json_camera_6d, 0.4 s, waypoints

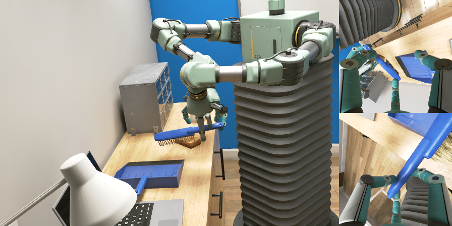R 159 56 1469, 7 99 -10, 25 8 96, 44, tips 0 -6 137, 33 27 147, -34 24 147. L 116 44 1335, 16 68 72, -3 73 -68, 95, tips 0 55 147, 48 -27 147, -48 -28 147. Camera 1542, -13 -93 -35
{"right": {"position": [0.159, 0.056, 1.469], "rotation": [-0.966, 0.094, 0.243, 0.250, 0.080, 0.965], "gripper": 0.044, "thumb": [0.000, -0.006, 0.137], "index": [0.033, 0.027, 0.147], "middle": [-0.034, 0.024, 0.147]}, "left": {"position": [0.116, 0.044, 1.335], "rotation": [0.987, -0.086, -0.137, -0.031, 0.728, -0.684], "gripper": 0.095, "thumb": [0.000, 0.055, 0.147], "index": [0.048, -0.027, 0.147], "middle": [-0.048, -0.028, 0.147]}}

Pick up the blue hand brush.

{"right": {"position": [0.173, 0.050, 1.486], "rotation": [-0.977, 0.208, -0.041, 0.006, 0.218, 0.976], "gripper": 0.030, "thumb": [0.000, 0.005, 0.129], "index": [0.032, 0.017, 0.146], "middle": [-0.033, 0.018, 0.146]}, "left": {"position": [0.037, 0.047, 1.382], "rotation": [0.972, -0.187, 0.140, 0.233, 0.746, -0.624], "gripper": 0.095, "thumb": [0.000, 0.056, 0.147], "index": [0.048, -0.028, 0.147], "middle": [-0.048, -0.028, 0.147]}}
